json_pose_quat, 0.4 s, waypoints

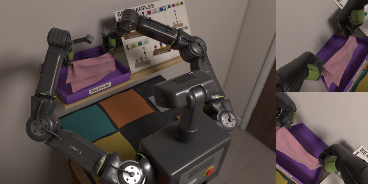R 546 -11 488, 6 0 -100, 99 13 6, 0, tips 19 52 119, 24 60 127, 6 45 124, -13 47 121, -28 49 109. L 544 182 489, 6 -3 -100, -94 33 -7, 0, tips 17 -52 119, 23 -61 128, 3 -46 124, -13 -47 122, -28 -49 109. Base. Camera -353 470 1119, 62 -44 -65, -57 -82 2
{"right": {"position": [0.546, -0.011, 0.488], "rotation": [0.020, 0.661, 0.750, 0.020], "gripper": 0.000, "thumb": [0.019, 0.052, 0.119], "index": [0.024, 0.060, 0.127], "middle": [0.006, 0.045, 0.124], "ring": [-0.013, 0.047, 0.121], "little": [-0.028, 0.049, 0.109]}, "left": {"position": [0.544, 0.182, 0.489], "rotation": [0.017, -0.578, 0.815, -0.029], "gripper": 0.000, "thumb": [0.017, -0.052, 0.119], "index": [0.023, -0.061, 0.128], "middle": [0.003, -0.046, 0.124], "ring": [-0.013, -0.047, 0.122], "little": [-0.028, -0.049, 0.109]}, "base": [0.000, 0.000, 0.000]}

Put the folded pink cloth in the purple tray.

{"right": {"position": [0.607, -0.011, 0.416], "rotation": [-0.002, 0.662, 0.750, 0.001], "thumb": [0.020, 0.077, 0.103], "index": [0.019, 0.033, 0.114], "middle": [0.005, 0.038, 0.120]}, "left": {"position": [0.605, 0.182, 0.416], "rotation": [0.003, -0.578, 0.816, -0.004], "thumb": [0.021, -0.077, 0.104], "index": [0.019, -0.031, 0.114], "middle": [0.005, -0.039, 0.119], "ring": [-0.013, -0.048, 0.122]}}
